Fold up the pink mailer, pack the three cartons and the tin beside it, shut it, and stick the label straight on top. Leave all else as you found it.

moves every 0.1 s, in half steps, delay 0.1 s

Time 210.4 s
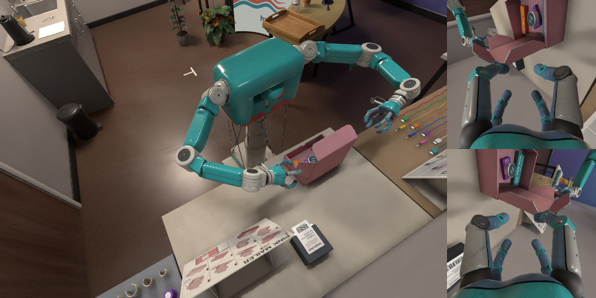C555 R547700355582546534557424467057t500465623i535500623m500535623r464500623e441685371 L646701408427546449503576565056t500535623i535500623m500465623r465500623e667676505

R498496502 L498496504500500500500
hold
R518502501506500500500 L491502485504500506500e497502484
R548510503518500501500 L475508460511502517500
R570514501528500500500 L466514441516502523500e481532422
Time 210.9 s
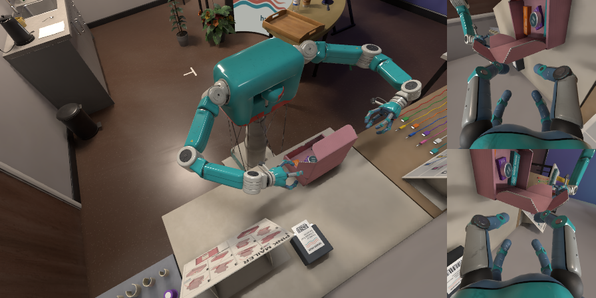C555 R549700355582544536556425464057t500465623i535500623m500535623r464500623e443686371 L645701407426544450500575567056t500535623i535500623m500465623r465500623e666677503

R576518501532500500500e577522487 L465516435518502525500e474538418
R561512516524500500500e555514494 L457512457513502521500e478534444
R533500540512502501500 L448502494e492528493
R514496551502502500500 L451496519e502522522
R509496543 L461496517e504510522
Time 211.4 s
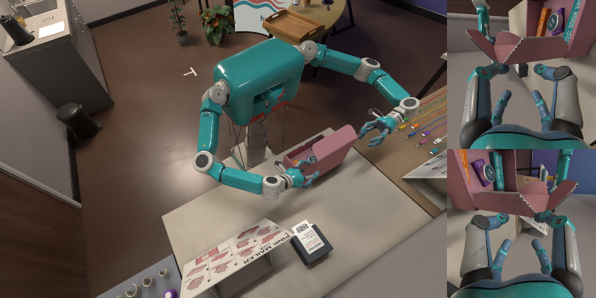C555 R565704359582536545557436448057t500465623i535500623m500535623r464500623e457691368 L634705395417535457488565575056t500535623i535500623m500465623r465500623e662685489

R510498531 L469498508
R512498525 L474498504
R514496523 L474496502
R517496519 L476496496500500500500
R519498513 L478498492
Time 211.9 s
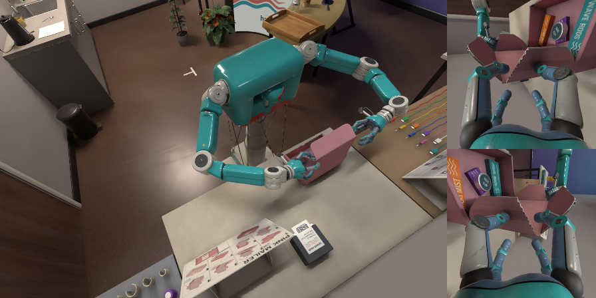C555 R568704367582536544556435449057t500465623i535500623m500535623r464500623e457691369 L626704397417536456488565575057t500535623i535500623m500465623r465500623e662687492

R517500511498500498500 L481500491498500500500
R505504518486500493500 L479504507486500493500
R487508537469500484500 L476508530469500484500
R477512546461500479500 L475512544461500479500
R477514544463500481500 L477516544463500481500
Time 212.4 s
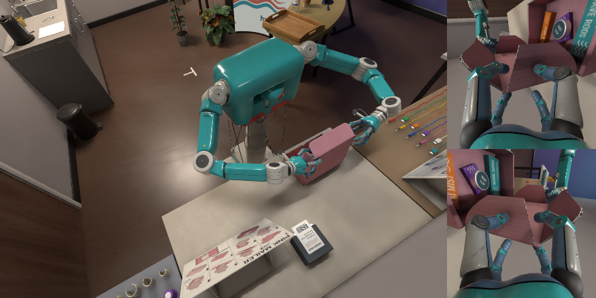C555 R570705372584536541552427457057t500465623i535500623m500535623r464500623e456693369 L620706398419536453493574567056t500535623i535500623m500465623r465500623e663689496

R481520537465500481500 L479520539465500481500e502520556
R481524537465500481500 L479522535465500481500t500501500e498522554
R481526539465500481500 L479524535463500481500e494528552
R481528537463500481500m500497500 L481528535463500481500
R484532533463500481500e471516518 L484532533465500481500
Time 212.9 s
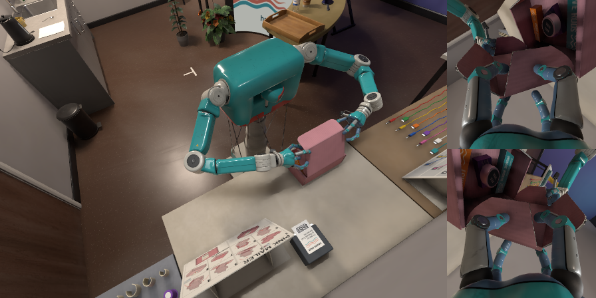C555 R564711383590532529537408485059t500465623i535500623m500537623r464500623e445697374 L615712408426532441508592538057t500535623i535500623m500464623r465500623e663695512

R486534531463500481500m500496500 L484534529465500481500
R486534527465500481500t500499500 L484534527465500481500
R488534525467500482500m500496500 L486534523465500483500t500501501
R490532521469500484500 L489532519469500484500
R493530518473500486500m500496499 L491530515473500486500
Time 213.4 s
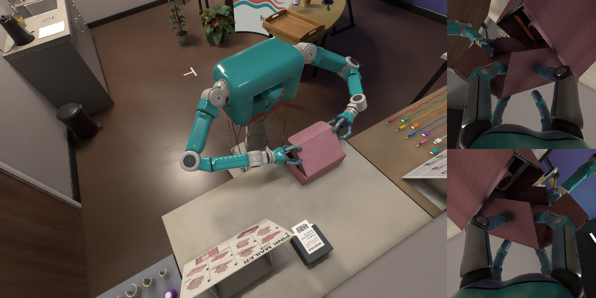C555 R560720390595523519520404518058t500465623i535500623m500536624r464500623e438703380 L611721416431523431525596506057t500535623i535500623m500464623r465500623e657707524

R495522512481500491500 L493520512481500491500
R498510506492500495500 L496508506
R496500500t500501500e496500502 L502500502
R488496495504500502500e490496503 L510496507502502502500
R483492491508500505500e484494505 L515492511506502504500t500499500
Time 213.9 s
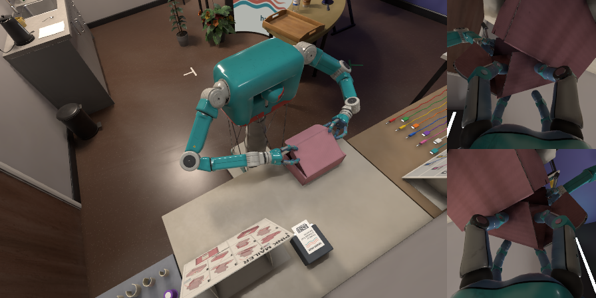C555 R559725392597518517512406531058t500464623i535500623m500535623r464500623e436707382 L610726418433518428533594493058t500536624i535500623m500464623r465500623e651714528

R481484491512500505500e482492505 L519486511512500507500t500499499
R473478486516500507500 L529480514517498509500
R461476481519500509500 L539474521519500509500e523456514
R465480485516500507500m500499500 L533478518516500507500
R482488493m500501500 L515488511
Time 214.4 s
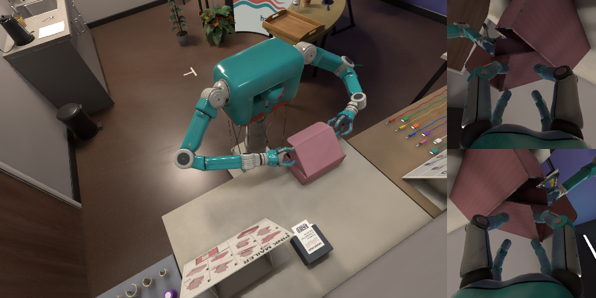C555 R552721389596522519519404519055t500465623i535500623m500533623r464500623e429703384 L617722422431522431526596505057t500535623i536500623m500464623r465500623e655708531

Rm500502501 L504496502
hold
Rm500502500
hold
hold
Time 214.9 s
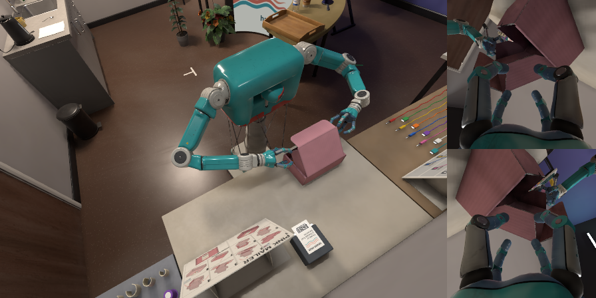C555 R550720388595523520520403517057t500465623i535500623m500535623r464500623e427702385 L619721423431523432525597508057t500535623i536500623m500464623r465500623e656706532

L498498504
hold
hold
hold
R494494475489494509500t500505500i495500500m500495500r505500500 L513480515521500491500t500505501i505500500m500495500r495500501
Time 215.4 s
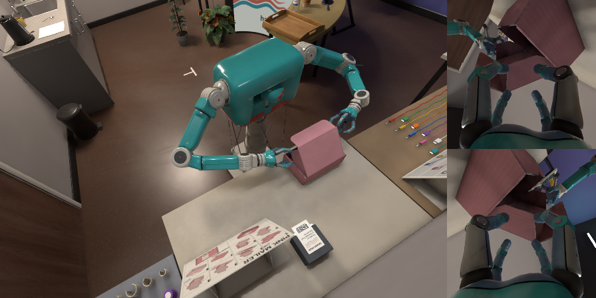C555 R550720388595523520520403517057t500465623i535500623m500535623r464500623e427703385 L619721424431523432525597507057t500535623i536500623m500464623r465500623e656706532

R490492449477486518500 L526458532541498483500
R493494427470482522500t500505500i494500500r505500500 L527434538548492479500t500504500i504500500
R502498416470482522500t500505500i494500500m500495500r505500500 L514422535548490479500r498500500
R524502421474484520500m500496500r505500500e557478460 L481424509544490479500
R543508435477484518500t500504499i494500498m500494499r506500498e575482457 L451434478539488481500
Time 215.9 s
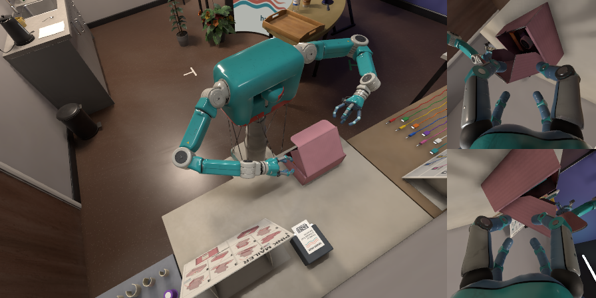C555 R549720373588541524530413538047t500471623i529500623m500530623r470500623e432697379 L624709431439554442537584539066t500540623i540500623m500460623r460500624e664677534

R558514442477484518500t500501500i499500500m500498500r502500500e587486460 L434442463537486481500
R566516447475482518500 L425448459538482477500
R571518455475480518500 L417460454538480475500
R580522470474480520500 L409478449536476473500
R589526490474480522500 L407496449534474468500
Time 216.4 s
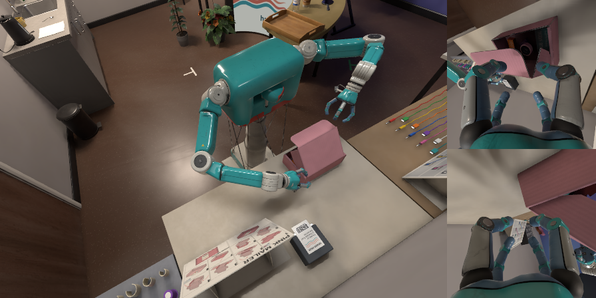C555 R564725357575561527535430562040t500473623i527500623m500527623r473500623e457693369 L607696422461583460544554571067t500540623i540500623m500460623r460500623e667664503

R591526515474478522500 L409508451532472466500
R586526528476476520500 L417512458530472466500
R582524534476476520500 L432510467527472464500
R574520533476476520500e611470524 L455506479520478469500
R560514526478476521500 L478500492509488485500
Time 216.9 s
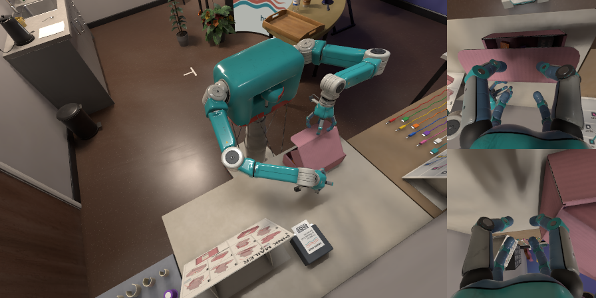C555 R588734360555580525530453583040t500473623i527500623m500527623r473500623e491688370 L586699410499599483534516593067t500540623i540500623m500460623r460500623e646654459

R539508519483480517500
R517502511489490509500
L498498502
hold
hold
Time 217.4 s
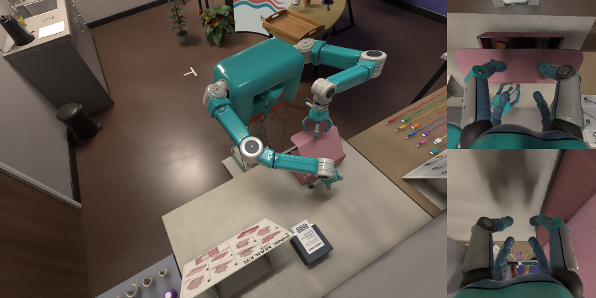C555 R597737364541589521523467592040t500473623i527500623m500527623r473500623e507683375 L583699409506599488530510595067t500540623i540500623m500460623r460500623e640652454

R513512517 L498508502492500495500
R520526529 L494516504486500493500
R514522529 L494514506484500493500
R505506516 L496512506481500491500
R499498508 L491524513469500484500
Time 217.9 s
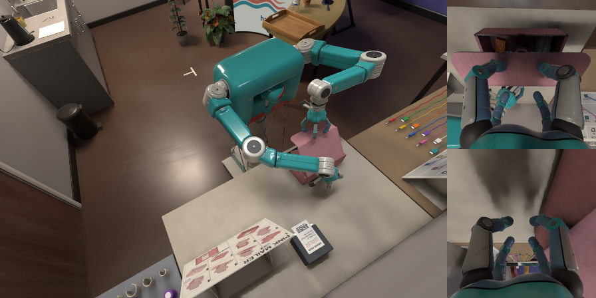C555 R600741368541589521523467592040t500473623i527500623m500527623r473500623e509686377 L583702409510597480531516594067t500540623i540500623m500460623r460500623e641652454

L488538525460500477500
L488546523459500479500i501500500
L493546514467500484500
L498544502479500488500
Ri501500500 L503542492488500493500
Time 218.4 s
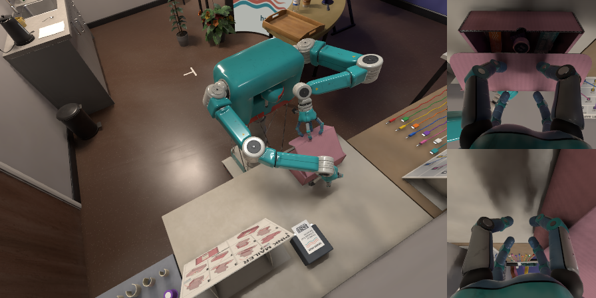C555 R600741369541589521523467592040t500473623i526500623m500527623r473500623e509686377 L581712412526583450535540585067t500540623i540500623m500460623r460500623e637656451

L507540484500500500500
Ri502500500 L509534485508500505500
L509524485514500507500
Ri502500500 L509514485516500507500
Ri503500500 L507506488510498505500r502500500
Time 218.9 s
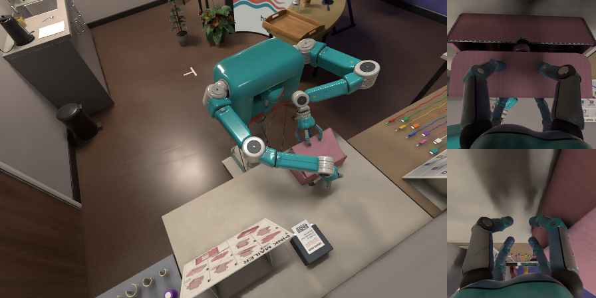C555 R600741368541589522522467592040t500473623i525500623m500527623r473500623e509686377 L582722410525583450536540585067t500540623i541500623m500459623r459500623e638662451

hold
L500510502494500498500i499500501
Ri503500500 L495522508486500493500r502500500
L493530512479498488500i498500501e477522482
L493528514479498488500
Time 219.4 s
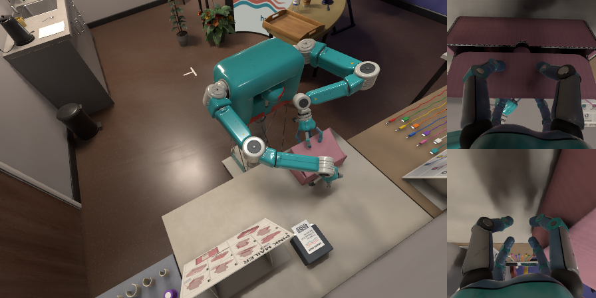C555 R600741368541588522522467592040t500473623i526500623m500527623r473500623e509686377 L582725410525583450536540584067t500540623i542500623m500459623r459500623e638664450

L495514512508498503500r503500500
R500498504 L497504510541498519500
L498500506554498528500i496500499m500501500
L496504506556500530500i498500499
L496508506554500530500i500500499r504500499
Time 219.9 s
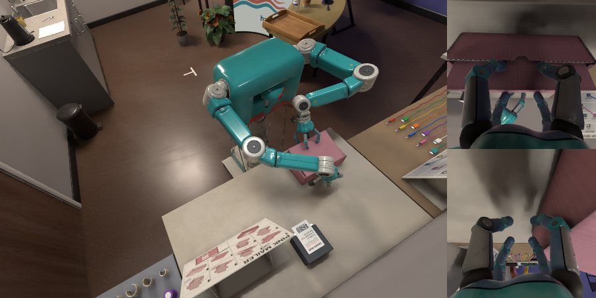C555 R600741369541588522523467592040t500473623i528500623m500527623r473500623e509686378 L581729413520591464533528590067t500540623i540500624m500459623r459500623e638666451

Ri500500501 L498512506548500528500i501500500
Ri499500500 L498514504536500523500
Ri498500500 L498516502527500516500
L498520502517500509500
L498520502r499500501
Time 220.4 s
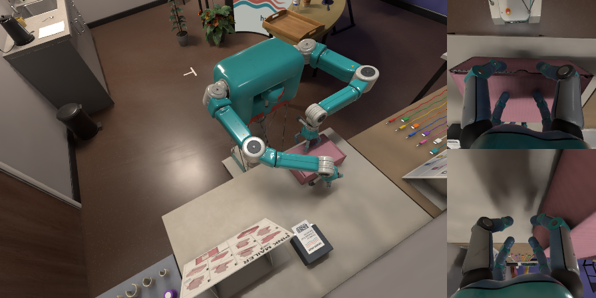C555 R600741369541588521523467592040t500473623i528500623m500527623r473500623e509686377 L580733414498600502530499595067t500540623i540500623m500459623r462500622e640671453

R498492498 L498512504504500500500m500501500r498500501
R497484492 L500506504r497500501
R485456481 L500490504
R468426478 L506468500502506500500r496500501e506476502
R441410480 L541442483492530497500r498500500
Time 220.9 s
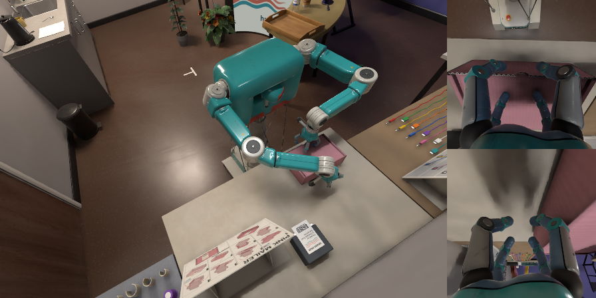C555 R598737366541589521523467592040t500473623i527500623m500527623r473500623e507684376 L580734414497600506530495595067t500540623i540500623m500460623r461500623e640672453

R427416483e423460460 L572432469486550495500
R451446490 L556454478492538497500
R482482499 L519482493498514498500r501500500
hold
hold
